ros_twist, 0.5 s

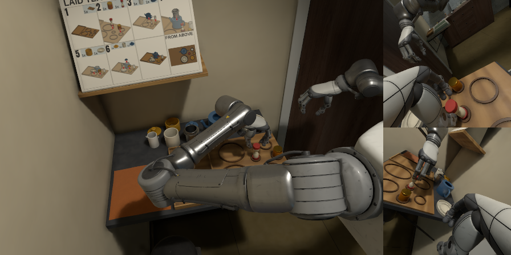R 565 -142 1007, 9 15 -99, 52 84 17, 40, tips 14 23 134, 25 79 135, 6 79 135, -11 79 131. L 505 126 976, 0 0 -100, -5 100 0, 37, tips 14 -24 134, 26 -77 135, 7 -77 135, -11 -43 71. Base. Camera -147 487 1744, 73 -13 -67, -27 -96 -11

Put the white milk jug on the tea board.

right_twist: {linear: {x: 0.000, y: 0.000, z: 0.000}, angular: {x: 0.00, y: 0.00, z: 0.00}}
right_gripper: {position: 0.040}
right_thumb: {thumb_x: 0.000, thumb_y: 0.000, thumb_z: 0.000}
right_index: {index_x: 0.000, index_y: 0.000, index_z: 0.000}
right_middle: {middle_x: 0.000, middle_y: 0.000, middle_z: 0.000}
right_ring: {ring_x: 0.000, ring_y: 0.000, ring_z: 0.000}
left_twist: {linear: {x: 0.085, y: 0.139, z: 0.055}, angular: {x: -0.06, y: 0.00, z: 0.49}}
left_gripper: {position: 0.061}
left_thumb: {thumb_x: -0.002, thumb_y: 0.023, thumb_z: 0.000}
left_index: {index_x: 0.000, index_y: -0.026, index_z: 0.000}
left_middle: {middle_x: 0.000, middle_y: -0.025, middle_z: 0.000}
left_ring: {ring_x: 0.000, ring_y: 0.000, ring_z: 0.000}
cmd_vel: {linear: {x: 0.000, y: 0.000}, angular: {z: 0.000}}
